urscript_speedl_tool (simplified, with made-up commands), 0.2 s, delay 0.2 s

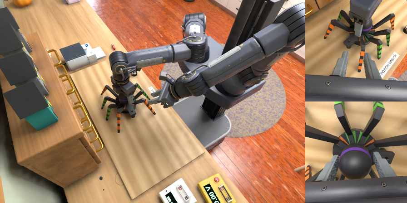R -128 740 547, 0 100 0, 70 0 -72, 67. L 3 655 477, -66 71 24, 33 0 94, 30. Base. Camera 821, 0 82 58, 100 0 0

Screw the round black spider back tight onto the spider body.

right: speedl(in_tool([0.005, -0.002, -0.005, -0.03, -0.02, -0.30]), a=5)
right: rq_move(96)
left: speedl(in_tool([0.000, 0.003, -0.002, 0.00, 0.00, 0.00]), a=5)
left: rq_move(185)
set_base([0.000, 0.000, 0.00])
